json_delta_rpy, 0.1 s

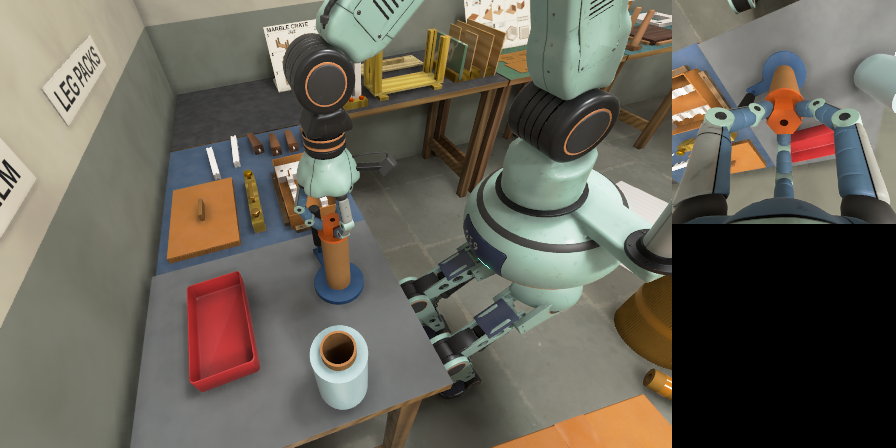R 379 -1 183, 0 0 -100, 74 67 0, 28, tips 0 -22 146, 19 12 145, -19 11 145. Base. Camera 467 388 578, -17 -69 -71, -95 30 -7

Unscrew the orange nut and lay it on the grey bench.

{"arm": {"position": {"x": -0.4, "y": 0.2, "z": 0.1}, "rotation": {"roll": 0.0, "pitch": 0.0, "yaw": 12.7}, "grip": 0.10}}
